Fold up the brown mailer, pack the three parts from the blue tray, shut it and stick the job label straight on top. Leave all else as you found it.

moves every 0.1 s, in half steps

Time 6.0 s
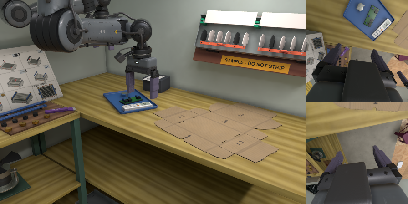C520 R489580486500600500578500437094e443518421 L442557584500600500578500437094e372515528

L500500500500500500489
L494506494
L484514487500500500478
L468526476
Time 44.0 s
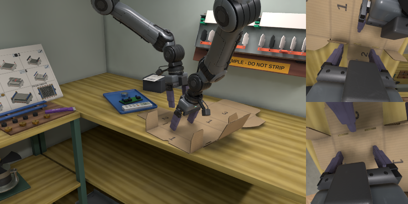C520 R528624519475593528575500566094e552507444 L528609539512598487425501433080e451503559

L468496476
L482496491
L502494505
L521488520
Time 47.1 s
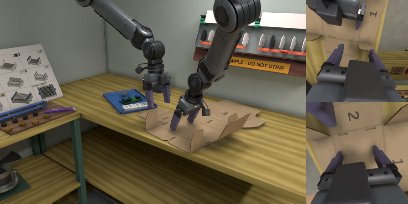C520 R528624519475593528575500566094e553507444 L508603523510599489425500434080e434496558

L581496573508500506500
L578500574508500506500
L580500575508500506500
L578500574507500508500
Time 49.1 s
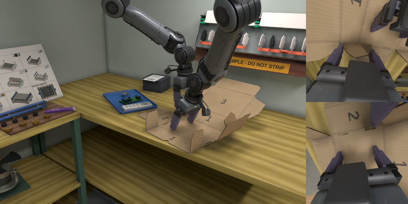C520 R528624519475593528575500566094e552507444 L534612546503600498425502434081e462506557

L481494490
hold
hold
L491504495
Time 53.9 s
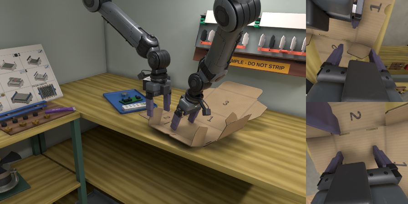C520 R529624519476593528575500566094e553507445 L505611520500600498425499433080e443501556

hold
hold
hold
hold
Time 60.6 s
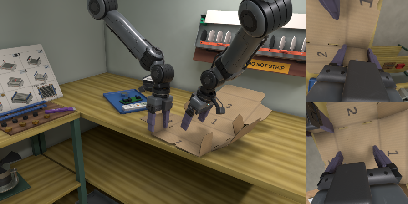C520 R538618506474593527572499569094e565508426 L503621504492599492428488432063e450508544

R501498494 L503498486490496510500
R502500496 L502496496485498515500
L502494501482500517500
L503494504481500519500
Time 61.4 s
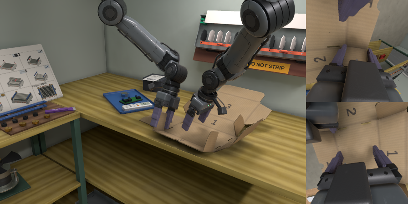C520 R538617505474593527571500570094e565508426 L505619503469590469436456437063e463513534

L506496506481500522500
L506498506481500522500
L505498507481500519500
L505498507481500519500
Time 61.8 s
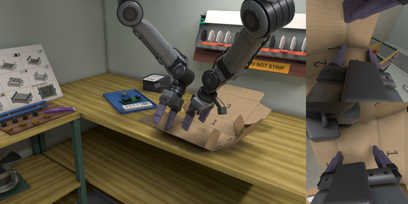C520 R538617505474593527571499570094e565508426 L506618504456579456444438445063e480513534

L503500506484500517500
L503500504489500512500
L501500503494500506500
hold
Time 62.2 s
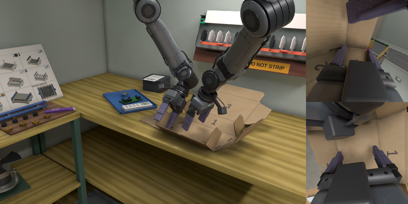C520 R538617506474593527571499570094e565508426 L507617505449570450450429451063e493511536

L500502500499500502500
hold
hold
R493506505
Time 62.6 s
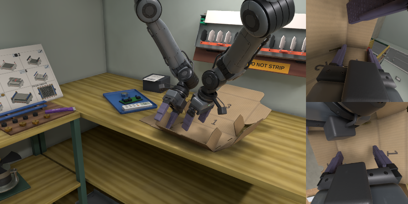C520 R538617505474593527571500570094e565508426 L507617505449570450450428451063e494511536

R485512510
R478518515499500502500 L497502501
R478522515 L497502501500500500517
R485522510 L497502501502500496500
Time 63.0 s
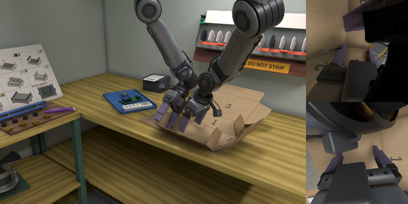C520 R534621509473593527571500570094e561509432 L507617504449570450450429451063e494511536

R495522502 L496504500506500494500
R500520500 L495506497514500487500
R502496501 L502504501500500500500
L504504502500500500495
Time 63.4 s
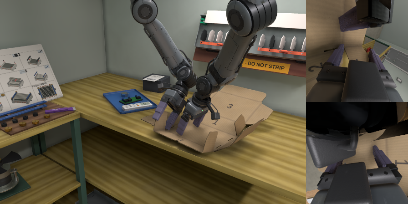C520 R533623509474593527571500570094e559509434 L506617504450571451449430450079e491511536

hold
hold
hold
hold
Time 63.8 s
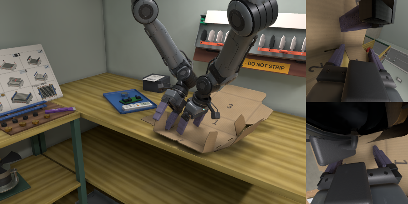C520 R533623509473593527571500570094e559509434 L506617504450571450449430450074e491511536

R503498499 L505502507508500493500
R504498500 L509502512514502487504
R504498500500502500500 L505504512519502481500
R506498501 L502502508523502478506
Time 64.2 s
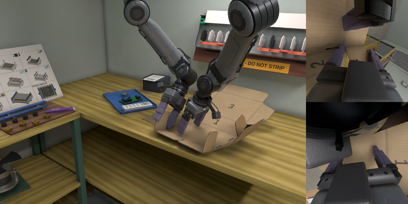C520 R534623509474593527572500570094e560509433 L508617506456579458443439445074e481513536

R504500500500502500500 L496502500524500477500
R506504501 L496502495522500476500
R503510499 L494502494522500476500
R502512501 L496500495522500476500
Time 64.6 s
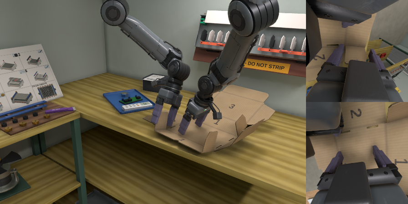C520 R535624509474593527572500569094e560509434 L507617506471592473434461436080e461512536

R500512500 L499494497522500476500
R498514499 L501490503522500476500
L500488504523500474500
R498514499 L499486502522500476500
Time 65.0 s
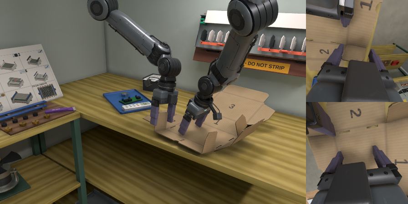C520 R536624509474593527572500569094e559508434 L507615505489599490428485432080e450508544

L501486503518500480500
L500490504513500484500
L500496504509498491500
hold
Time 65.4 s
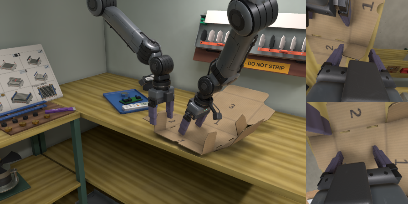C520 R536624509474593527572500569094e559508434 L507613506501600500428501431080e449506551

L499498502500500500500
hold
hold
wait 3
L498500504
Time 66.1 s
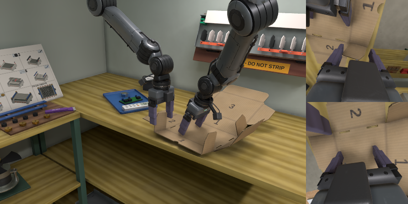C520 R536624509474593527572500569094e559509434 L507613506501600500428501431080e448506551

hold
hold
hold
L503498506500502500500
L509498514
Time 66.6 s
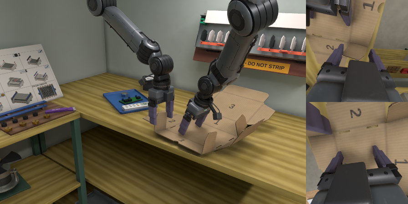C520 R536624509474593527572500569094e559509434 L507613506501600500427500431080e448505551

L511500517500502500500
L512502516
L511500513
L509496512
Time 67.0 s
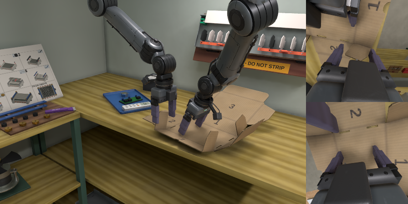C520 R536624509474593527572500569094e559508434 L510613509501600500427500432080e449506552

L514488517500500500500
L522484523
L526484528
L530486532501500498497
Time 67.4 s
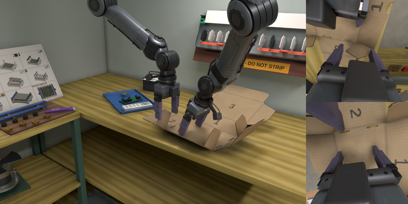C520 R536624509474593527572500569094e559508434 L513610512500600498426499432081e449505552

L535490537
L536494538
L530502532505498496466
L522510523
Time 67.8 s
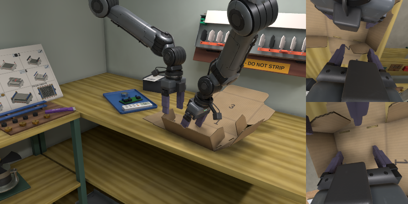C520 R536624509474593527572500569094e559508434 L520608518500600498427498432064e451506551

L511510513
hold
hold
hold
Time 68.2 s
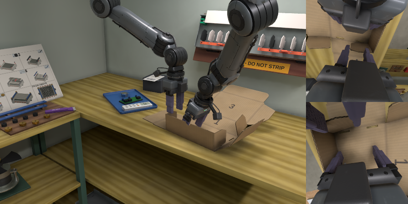C520 R536624509474593527572500569094e559509434 L521608519501600499427500432045e452506552

R502502501 L500506504
R506488501 L502508505
R519462499500502500500
R527438492498502499460
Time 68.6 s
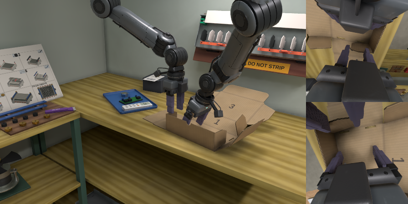C520 R537620509474593527573500569094e562508431 L522609520501600499427500432045e452507552

R528428477492502494460 L500508504
R519426465488502489460 L503510506502500501500
R488440455485500485500 L503512506
R457462450483500484500 L503512506
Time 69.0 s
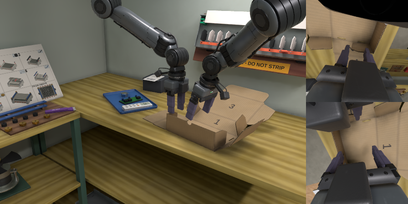C520 R540605502482596520573500568083e569507419 L522609520500600499427499432046e453507551

R433486455486500488460 L503512506503500499500
R436508468490500493460
R458528484
R484542496498500499485
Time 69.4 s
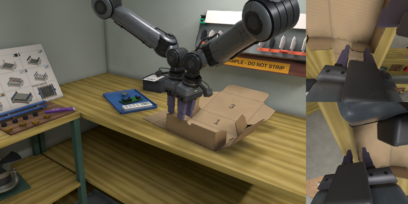C520 R527606495488598513573500568028e563509417 L522609520499600498427498432046e454507551

R500542500
R501534503
R502518501
R502504501
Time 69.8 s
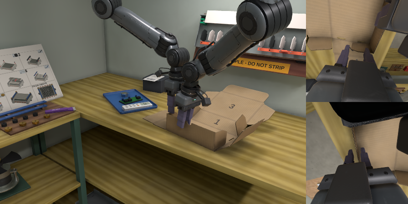C520 R527613495488599512574501568025e562510420 L522609520499600498427498432046e454507550

hold
R502500501500500500475
hold
hold
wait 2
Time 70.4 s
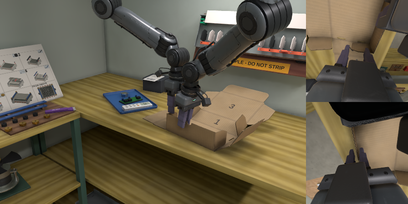C520 R527613495488599512574501568011e562510420 L522609520499600498427498432046e454507550

hold
hold
hold
L503498506505500496526
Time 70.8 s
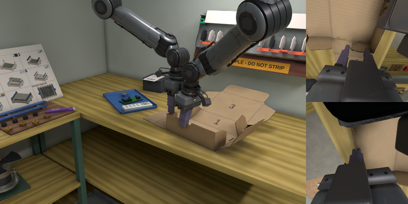C520 R527613495488599512574501568003e562510421 L522609520499600498427498432046e454507550

R501498498 L503482506505500496540
L502466505504500497540
R500500500 L504456505501500498540
R500502500500500500500 L523464521500500500540
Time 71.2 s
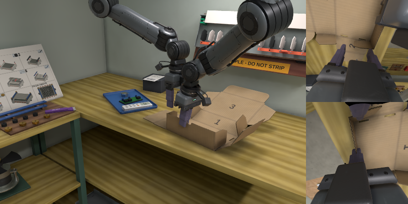C520 R527613495488599513574500568003e562510420 L524602522500600500427500432075e451506551

R500504500 L543478539500500500526
R502504501 L558490552
R502506501 L564496559
L561502555
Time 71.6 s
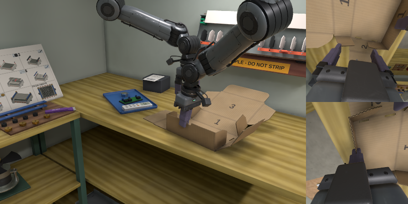C520 R527613495488599513573500568003e562510420 L537599534500600500427500432094e458509549

L551514545
R500504500 L527532526
L507548508
L496546498
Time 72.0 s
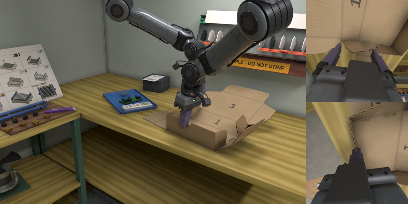C520 R527613495488599513573500568003e562510420 L542607538500600500427500432094e466509551

L494532494
L490520493
L489510492
L487502491
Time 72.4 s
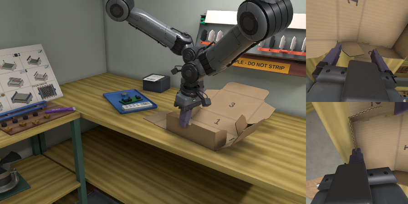C520 R527613495488599513573500568003e562510420 L540611537501600500427500432094e467509551

L484496487
L476490478
L467486469499500502490
L461492463
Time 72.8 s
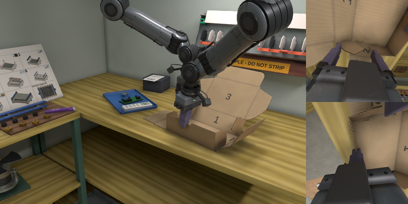C520 R527613495488599513573500568003e562510420 L535608532501600500427501432094e462509551

L462498466
L464506469
L469512470
L473514474
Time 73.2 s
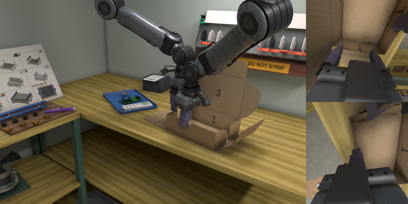C520 R527613495488599513573500568003e562510420 L528609526501600501427501432084e457508551

L476514481
L484512487
L484514487
hold
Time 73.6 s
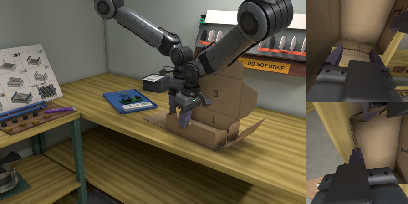C520 R527613495488598513573500568003e562510420 L528609525501600501427501432083e456508551

hold
R499502502 L486512488499502502494
Re505498507
R499500502
R499500502500502500523
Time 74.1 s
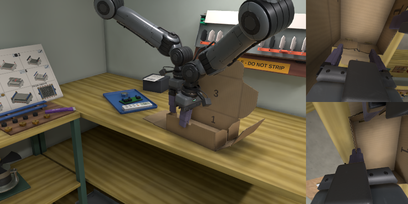C520 R527613495488598513573500568003e562509420 L527609525501600501427501432078e456508551

hold
L490512493499500502500
hold
hold
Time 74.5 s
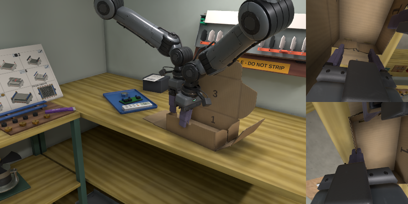C520 R528613495488598513573500568011e562509421 L527609524500600501427501432077e456508551

R498500499
hold
hold
R497498496
R497486496500502500500
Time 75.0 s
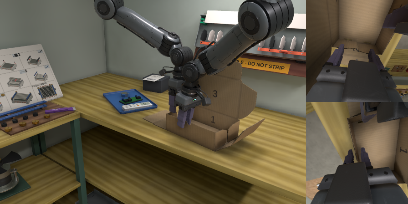C520 R528613496488598513574500568026e562509421 L527609524500600500427500432077e456508550

R500472496499506502494
R505456491498512504500
R515444485498518504487
R533444472499524506500
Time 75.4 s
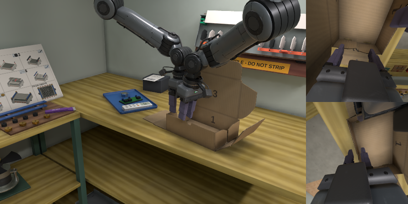C520 R529603494488598513579502561025e564509414 L527609524500600500427500432077e456508550

R550452458500528509483
R562458447501532512500
R566460445501534514495
R571462445501534514500
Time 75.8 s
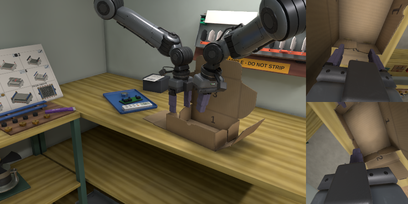C520 R542593484483597517591508541000e567506397 L527609524500600500427500432077e456508550

R571466445501532512500e526468435
R570474447500532513500
R569484448499532515500
R568494450499532515500
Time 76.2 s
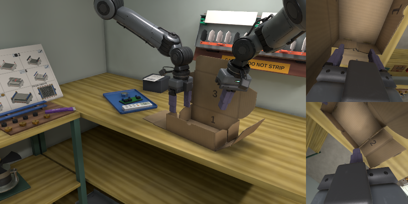C520 R558587473478595522597518517000e572499384 L527609524500600500427500432077e456508550

R568500453499532515500
R569502451499532515500
R568502453499532515500
R562506461499532515500
